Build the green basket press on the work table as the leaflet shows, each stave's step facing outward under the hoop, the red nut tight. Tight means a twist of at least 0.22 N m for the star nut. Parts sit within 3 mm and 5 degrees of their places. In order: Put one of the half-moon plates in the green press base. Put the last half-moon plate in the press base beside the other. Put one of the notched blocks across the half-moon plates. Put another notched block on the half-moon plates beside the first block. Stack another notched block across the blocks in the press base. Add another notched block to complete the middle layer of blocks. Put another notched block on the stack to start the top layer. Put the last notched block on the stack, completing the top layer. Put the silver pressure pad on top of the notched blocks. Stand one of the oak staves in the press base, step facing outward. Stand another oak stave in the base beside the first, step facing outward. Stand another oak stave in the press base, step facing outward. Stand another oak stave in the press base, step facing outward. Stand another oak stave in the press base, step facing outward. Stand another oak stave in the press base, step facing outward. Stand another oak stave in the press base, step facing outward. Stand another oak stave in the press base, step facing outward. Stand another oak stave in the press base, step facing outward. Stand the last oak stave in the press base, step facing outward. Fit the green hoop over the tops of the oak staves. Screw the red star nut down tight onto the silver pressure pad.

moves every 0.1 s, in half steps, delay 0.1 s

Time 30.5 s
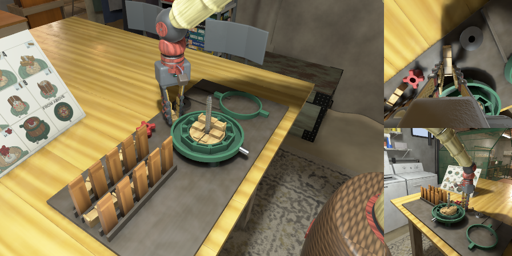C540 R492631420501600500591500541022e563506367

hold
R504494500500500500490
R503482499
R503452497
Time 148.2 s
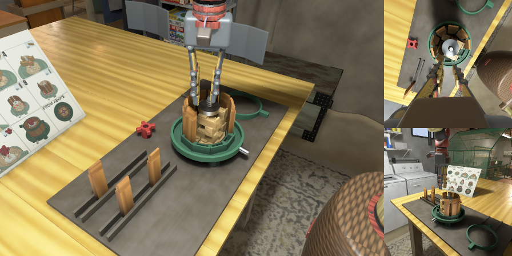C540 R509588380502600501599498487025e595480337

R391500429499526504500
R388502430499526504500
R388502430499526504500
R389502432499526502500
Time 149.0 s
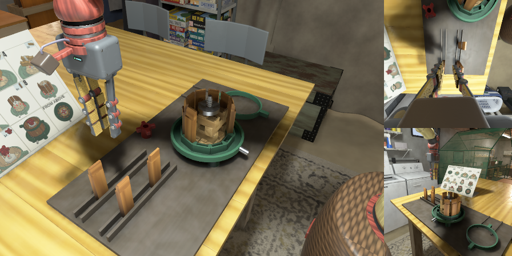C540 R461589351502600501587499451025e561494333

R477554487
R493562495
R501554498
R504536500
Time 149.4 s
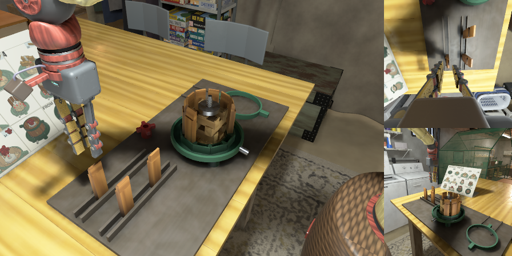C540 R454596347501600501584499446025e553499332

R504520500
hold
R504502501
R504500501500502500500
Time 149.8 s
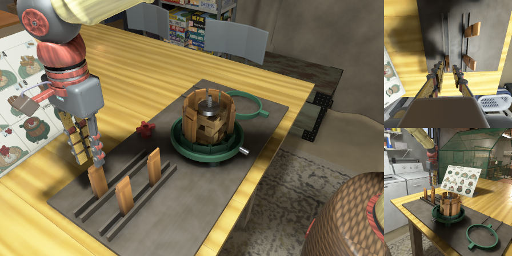C540 R454603346501600500584500446025e552500332

hold
hold
R502506501
R502514501
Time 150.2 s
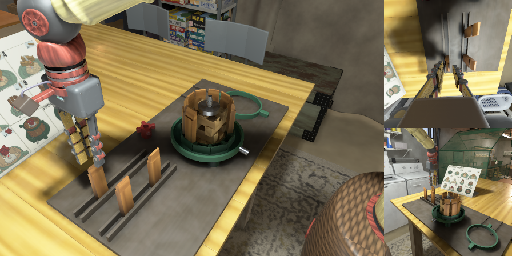C540 R454603347501600500584499446025e552501333

R503526499
R504534500500500500475
R504530500
R502516501
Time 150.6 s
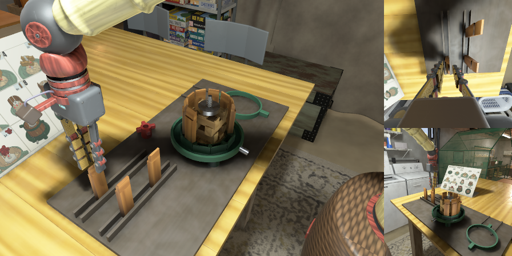C540 R454609346501600500584499446025e551502333

R504506500
hold
hold
hold
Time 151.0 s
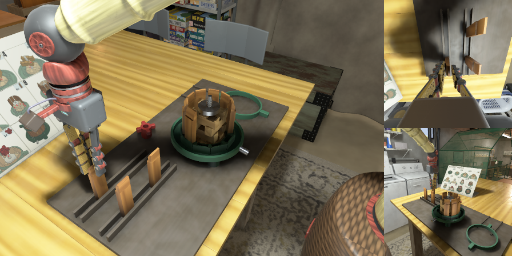C540 R454611346501600500584499446015e550503333

hold
hold
R502494501
R504482501
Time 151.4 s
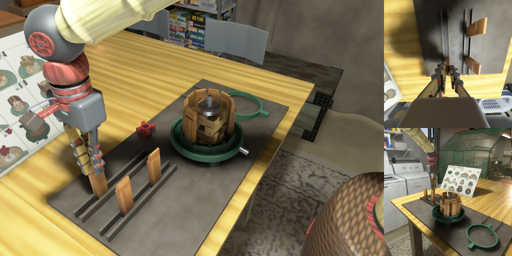C540 R454611346501600500584499446009e550503333

R506456502499498502500
R510430502499494502500
R520404508500482500500
R535394516501464498500
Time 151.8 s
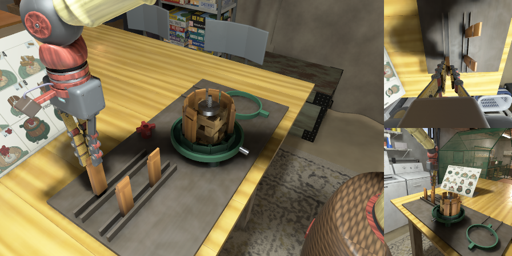C540 R454602347500600500585500447009e554499333

R552394525500442500500
R568406534500424500500
R580432538501412498500
R581462541501408498500
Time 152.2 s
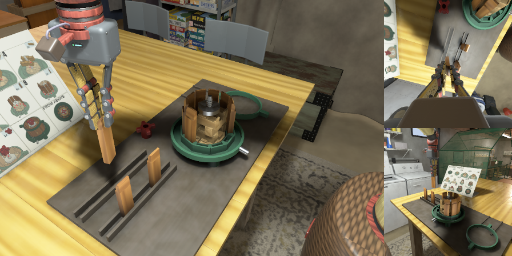C540 R464580352499600500599501485009e567490333

R581486541501408498500
R581498541501406498500
R583502541501406498500
R583502541503406499500
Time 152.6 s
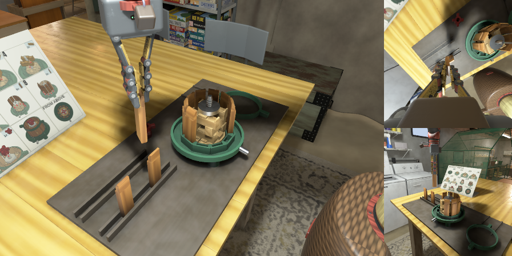C540 R481574360499600499585501552009e581483334

R583502540503408499500
R583502540501408498500
R583502541501406498500
R583502541501406498500
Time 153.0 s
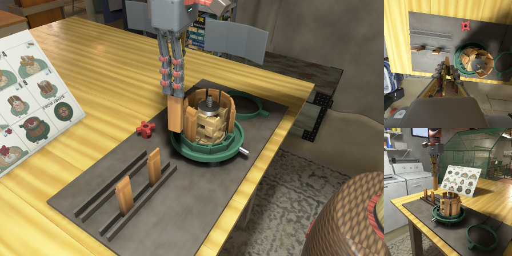C540 R499574369500600499532501595009e594479334

R583502541501408498500
R581502539501408498500
R580502538503410499500
R576504537503416499500
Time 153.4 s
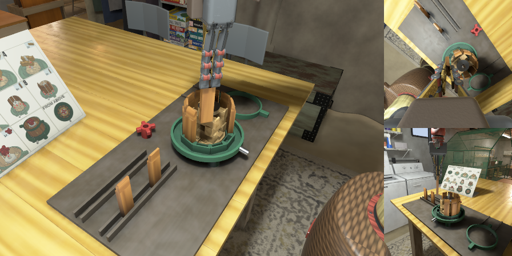C540 R516575378500600498463502593009e605477332

R565518532501428498500
R550536526501444498500
R532558517501464498500
R518572509501482498500
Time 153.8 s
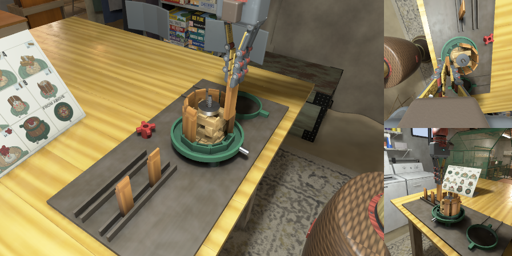C540 R529578384501600499420502560009e611477330

R509566504
R504552500502498501500
R505532498
R505516498
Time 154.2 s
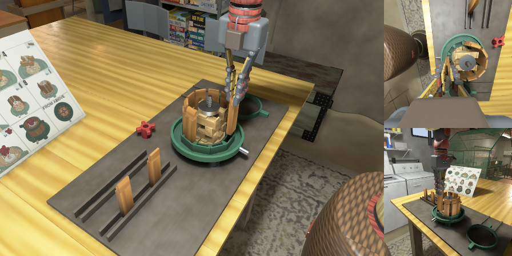C540 R531592385502600499415502553009e608478333

R504504501
hold
hold
hold
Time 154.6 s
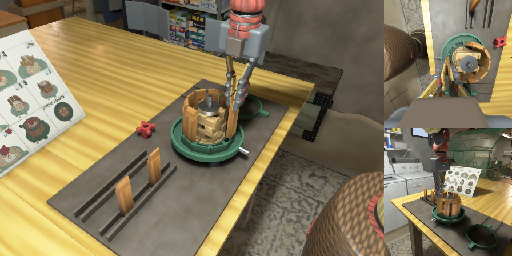C540 R531594385502600499415502553009e607478333

R499504502499500502500
R497506503
R499514504
R500520504501500503500
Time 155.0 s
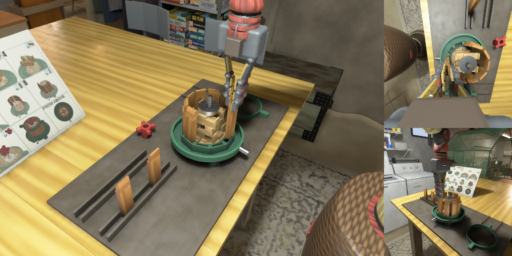C540 R530594386501600499415501553009e606479334

R501524503
R503520499
R504516500
hold
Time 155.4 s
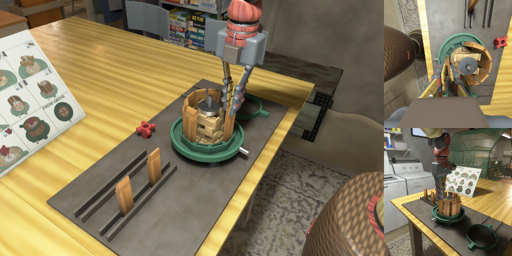C540 R530599386500600499415500553009e605479335

R504504500
hold
hold
hold
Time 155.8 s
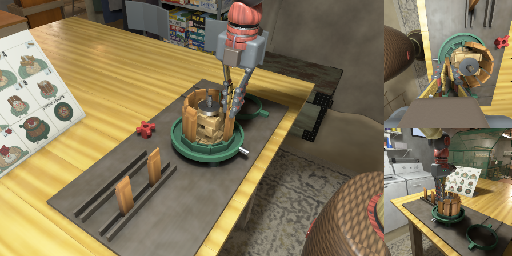C540 R530600386500600500415500553009e605480335

R502502501
R502504501
R502508501
R504512500501500503500
R504510500
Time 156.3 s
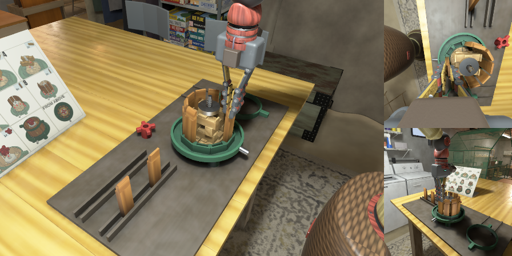C540 R530601386500600499415500553009e604480335

R502506501501500503513
R502504501
hold
hold
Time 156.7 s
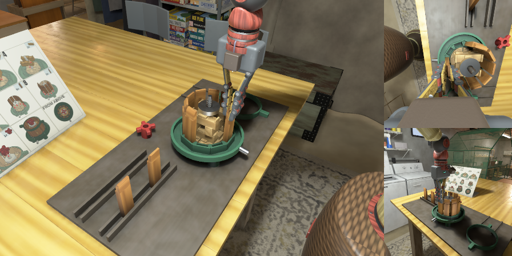C540 R530602386499600500415499553010e604480335

hold
hold
hold
hold
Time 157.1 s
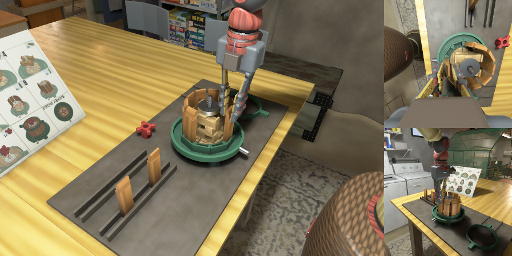C540 R530602386499600500415499553022e604480335

hold
R502492501499500502503
R503480499499500502503
R503460499500502500503
R501450498500506500503
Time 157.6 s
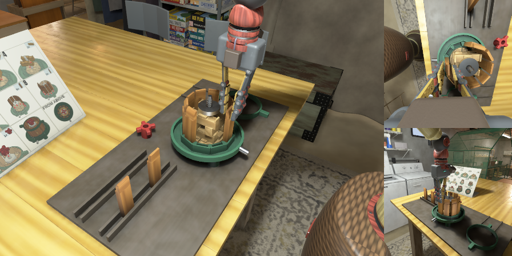C540 R530600386498600500415499553022e606479334

R491464490500518500500
R480484479500536500500
R463496468500558500500
R452500457498576499500
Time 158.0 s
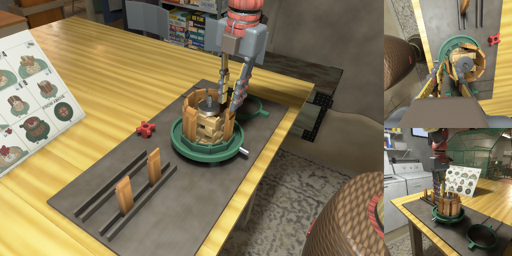C540 R527592384498600501424498565025e607478332

R446502451498586499500
R445502450498590499500
R445502448497592501500
R443500449499594502500
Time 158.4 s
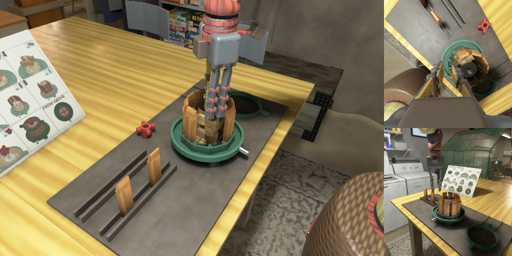C540 R515592374500600502476498597025e601479333

R445500450499594502500
R445500450497592501500
R443502447497592503500
R443502449497594503500
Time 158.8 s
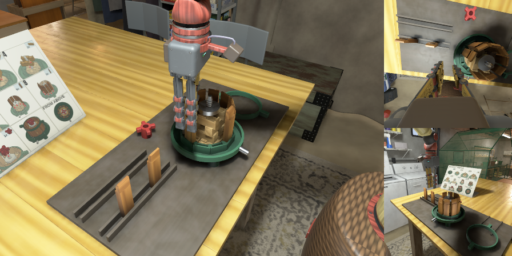C540 R502592363502600502544497590025e592481332

R445502450497594501500
R445500450499592502500
R443500447499592502500
R445500448499592504500
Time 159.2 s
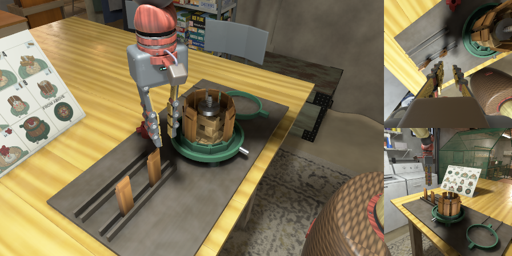C540 R489592351502600501592498540025e583484331

R446500451499590504500
R449500454499586502500
R457502461499572502500
R469506470499556502500
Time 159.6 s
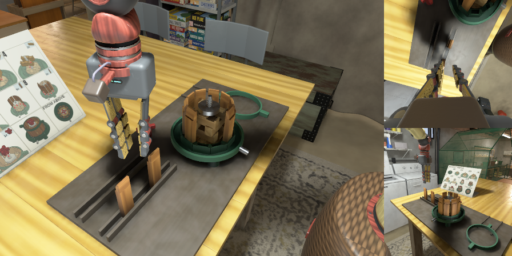C540 R476592340502600501596499474025e573487329

R483518483499536504500
R493534491499518504500
R500544496499506502500
R501546498
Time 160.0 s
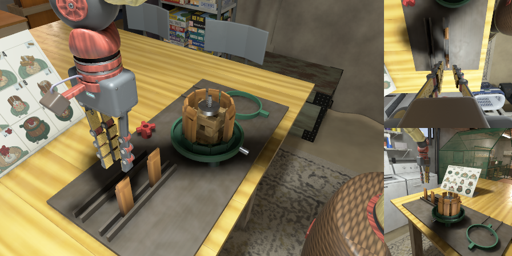C540 R471596336501600501585500447025e569490327

R504536501
R504520501
R504506500
hold
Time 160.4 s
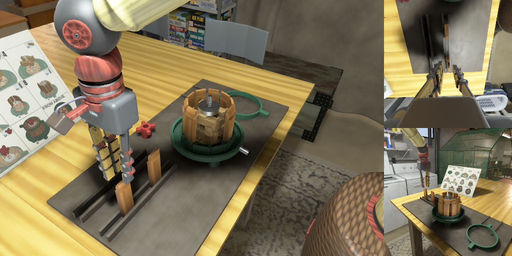C540 R471603336501600501584500446025e566492328

hold
hold
R502506501
R502514501
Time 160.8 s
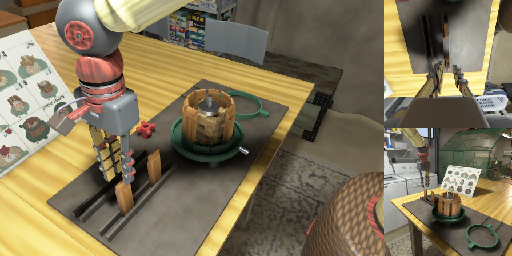C540 R471603336500600501584500446025e566492327

R504528501
R504536501500500500475
R504530500
R504516500
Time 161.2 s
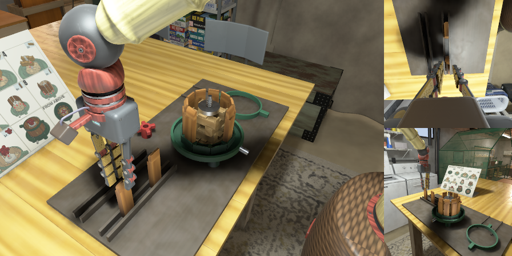C540 R471609336501600500584500446025e564493328

R504506500
hold
hold
R502500501
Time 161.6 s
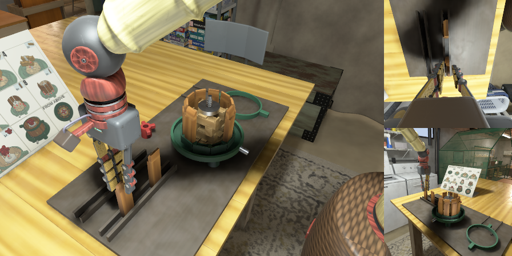C540 R471611336501600501584500446019e564494328

hold
hold
R502492501
R504480501
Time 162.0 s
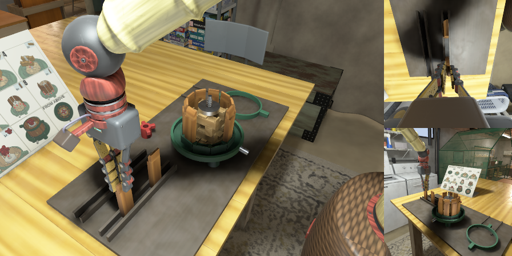C540 R471611336501600500584500446009e563494328

R506454500500498500500
R511432500500494500500
R525422503500480500500
R543432511500462500500
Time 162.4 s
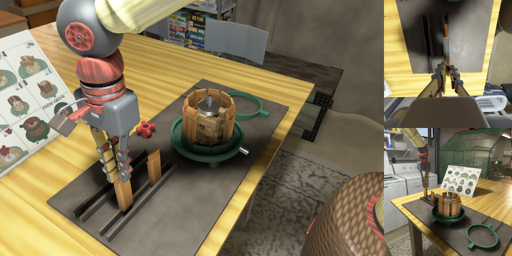C540 R471602336501600500586500448009e567491327

R563456521500440500500
R578482527501422498500
R584496533501412498500
R581500539501408498500
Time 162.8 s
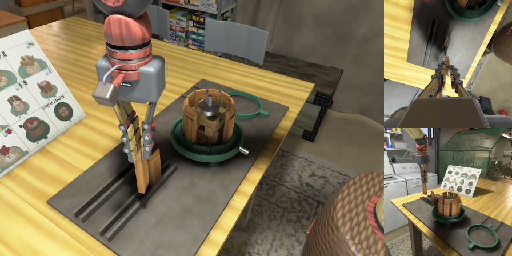C540 R483591340500600500599500488009e581484328

R579502544501406498500
R575502549501406498500
R571502554500406500500
R569502560500406500500
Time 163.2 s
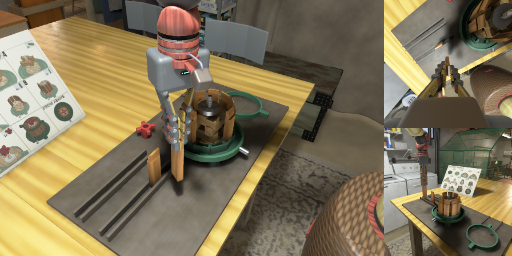C540 R500591349500600500583500555009e594480329

R565502564503406499500
R559500569503406499500
R553502573503408499500
R548502573503414499500
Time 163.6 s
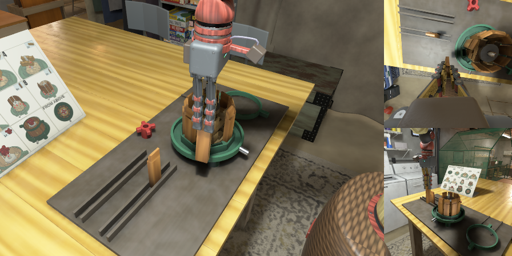C540 R514591363500600499527501596009e603479330

R541502566503426499500
R531502553502442501500
R518502535500462500500
R512502520501480498500
